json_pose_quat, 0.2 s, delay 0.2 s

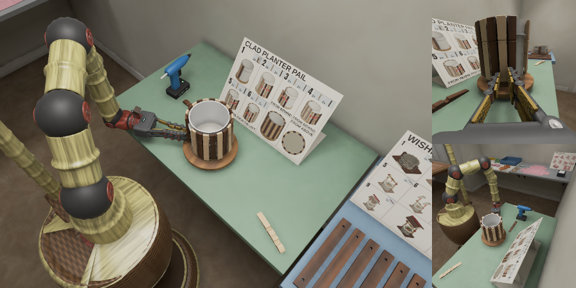R 423 80 68, 49 -87 -1, -87 -49 0, 18. Base. Camera 23 -472 1001, 40 38 -83, 69 -72 0
{"arm": {"position": [0.423, 0.080, 0.068], "rotation": [0.352, 0.614, -0.358, 0.609], "gripper": 0.018}, "base": [0.000, 0.000, 0.000]}

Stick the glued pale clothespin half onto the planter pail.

{"arm": {"position": [0.424, 0.078, 0.069], "rotation": [0.353, 0.613, -0.358, 0.609], "gripper": 0.033}}
